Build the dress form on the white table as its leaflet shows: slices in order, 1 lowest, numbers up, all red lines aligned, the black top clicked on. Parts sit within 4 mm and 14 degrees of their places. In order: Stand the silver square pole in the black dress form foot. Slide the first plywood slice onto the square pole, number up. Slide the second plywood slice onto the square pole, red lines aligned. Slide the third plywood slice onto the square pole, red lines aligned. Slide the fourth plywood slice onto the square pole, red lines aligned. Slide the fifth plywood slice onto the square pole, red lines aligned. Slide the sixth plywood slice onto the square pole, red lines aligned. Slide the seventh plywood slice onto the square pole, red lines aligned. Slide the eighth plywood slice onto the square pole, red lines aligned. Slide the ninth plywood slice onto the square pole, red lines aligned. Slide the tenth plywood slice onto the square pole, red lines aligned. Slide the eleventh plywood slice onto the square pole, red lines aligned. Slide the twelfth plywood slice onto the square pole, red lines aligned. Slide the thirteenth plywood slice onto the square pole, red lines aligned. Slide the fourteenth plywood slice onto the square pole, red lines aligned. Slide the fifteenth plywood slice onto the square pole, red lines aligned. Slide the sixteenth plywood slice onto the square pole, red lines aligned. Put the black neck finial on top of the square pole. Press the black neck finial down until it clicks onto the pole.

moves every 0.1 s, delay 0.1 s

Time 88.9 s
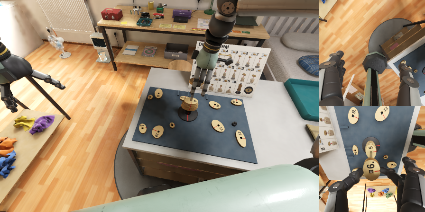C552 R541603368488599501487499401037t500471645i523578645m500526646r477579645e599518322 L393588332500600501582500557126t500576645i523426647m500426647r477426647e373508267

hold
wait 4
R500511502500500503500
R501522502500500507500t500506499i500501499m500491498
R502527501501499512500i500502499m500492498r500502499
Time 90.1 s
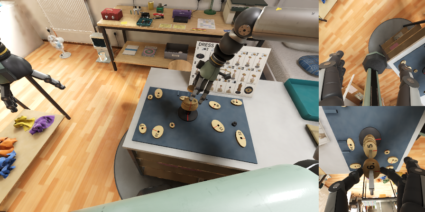C552 R541617369460591504488499401038t500471645i523582643m500526646r477582643e615535316 L393588332500600501582500557126t500576645i523426647m500426647r477426647e373508267

R502526502502500517500i500503499r500503499
R502532502501500512500i500502499m500493498r500502499
R502537501500500506500
R500531501500500502500i500501499r500501499
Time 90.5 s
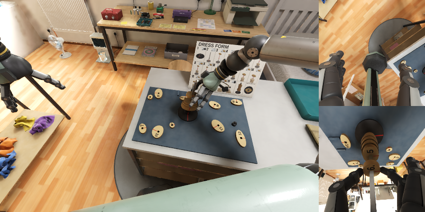C552 R542628369445583505488498401038t500471645i523585642m500526647r477585642e621543311 L393588332500600501582500557126t500576645i523426647m500426647r477426647e373508267

R500523502500500501500
R500512502
hold
hold
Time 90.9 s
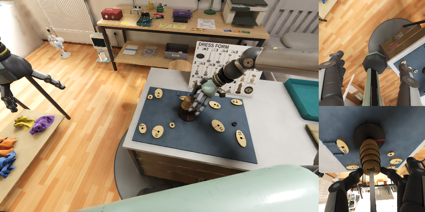C552 R542635368444583505488498401038t500471645i523586641m500526646r477586641e621547312 L393588332500600501582500557126t500576645i523426647m500426647r477426647e373508267

hold
Rt500503499m500495499
R501502502t500501500m500498500
Rt500499500m500501500
hold
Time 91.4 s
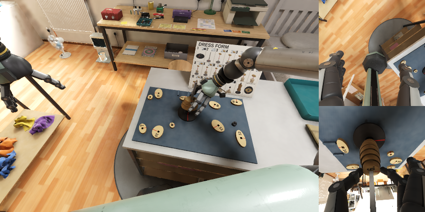C552 R542635368444583505488499401039t500470645i523586641m500527647r477586641e621547312 L393588332500600501582500557126t500576645i523426647m500426647r477426647e373508267

Rt500499500m500501500
R503502501t500499500m500501500
R519499498500499500500t500496500m500503500
R538497493502497499500t500494500i500505497m500506500r500506497
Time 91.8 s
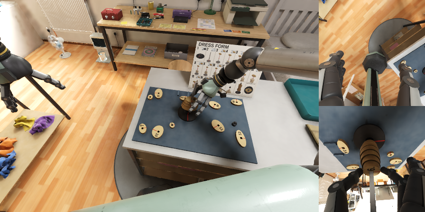C552 R546635368444583505489499401042t500469645i523586641m500529647r477586641e623547310 L393588332500600501582500557126t500576645i523426647m500426647r477426647e373508267

R549499483504492496500t500495500i500511493r500510493
R548502472507486494500t500497500i500512492r500512492
R533506464508481492500i500510492r500510492
R513510458509477490500i500506495r500507495
